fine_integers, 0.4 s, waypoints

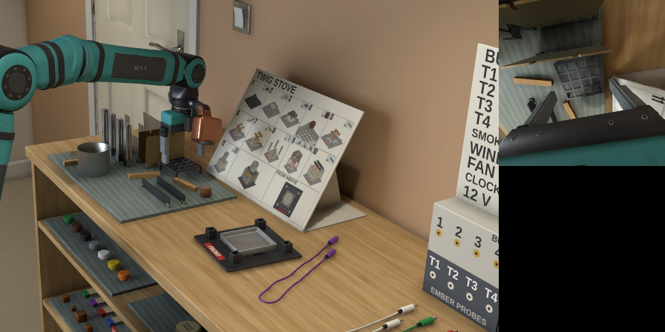R 773 10 60, 0 0 -100, 97 -25 -1, 98. Base. Camera -669 -1296 795, 74 56 -36, 62 -79 4
77322,1012,5994,-24792,-19211,29,9821,0,0,0

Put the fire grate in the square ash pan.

77322,1007,3559,-24787,-19211,30,9821,15,3,0
